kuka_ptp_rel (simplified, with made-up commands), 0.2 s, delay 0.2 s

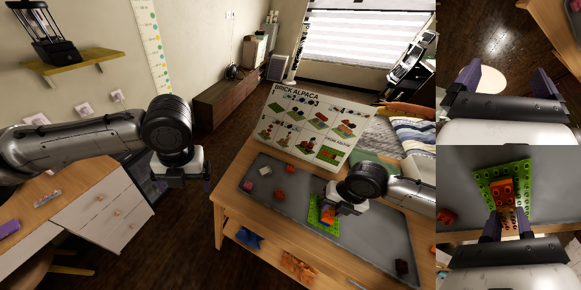R joints 107 68 -117 111 92 -77 72, 461 -382 62, 0 0 -100, -50 -87 0, 31. L joints 107 30 -86 109 108 -97 82, 442 78 252, 0 0 -100, 0 -100 0, 94. Torso joints 294. Base. Camera 242 0 570, 72 0 -69, 0 -100 0

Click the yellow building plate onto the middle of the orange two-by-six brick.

R: GRIP(45.6)
